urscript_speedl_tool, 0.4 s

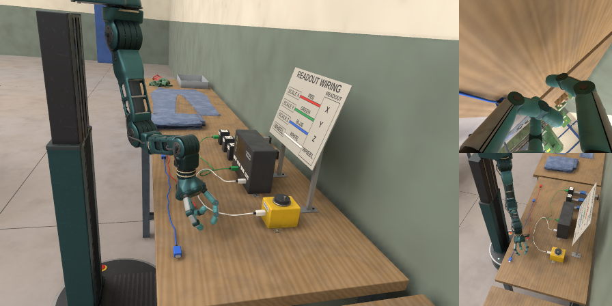R -28 560 817, 46 72 -51, 48 -69 -54, 40, tips 0 29 106, 24 14 152, -24 14 152. Base. Camera 620, 3 37 93, 100 -9 0

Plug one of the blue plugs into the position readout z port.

speedl(in_tool([-0.168, -0.020, 0.000, -0.01, -0.63, 0.67]), a=5)
rq_move(186)
set_thumb([0.000, 0.000, 0.000])
set_index([0.000, 0.000, 0.000])
set_middle([0.000, 0.000, 0.000])
set_base([0.000, 0.000, 0.000])
